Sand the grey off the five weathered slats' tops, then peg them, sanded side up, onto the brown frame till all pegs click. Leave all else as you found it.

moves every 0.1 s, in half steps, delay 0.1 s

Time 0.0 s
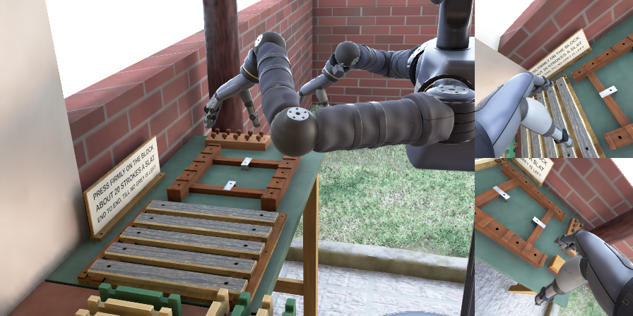C523 R550637642500600500403500525096t515488623i521606624m504606625r487607622l472604602e625612694 L490613568500600500597500475096t515512623i521394624m504394625r487393622l472396602e522591485

hold
R500496500 L500496500
R500486500e500486500 L500486500e500486500
R500472500e500470500 L500472500e500470500
R500460500e500462500 L501460498e500462500
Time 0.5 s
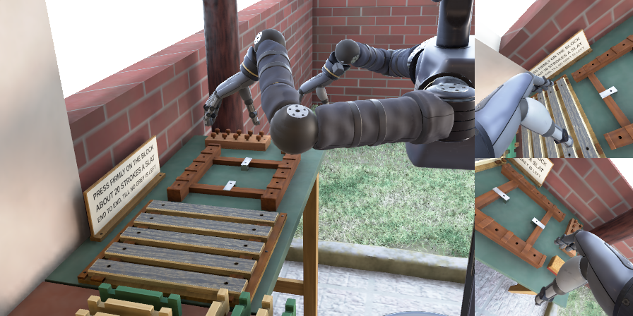C523 R549635642500600500403500525096t515488623i521606624m504606625r487607622l472604602e625611694 L490611568500600500597500475096t515512623i521394624m504394625r487393622l472396602e522590485

R501450498e497458500 L501450498e500456500
R501448498e497454500 L500448500e499452502
R500452500e499456502 L500452500e500454500
R500460500e500460500 L500460500e500460500
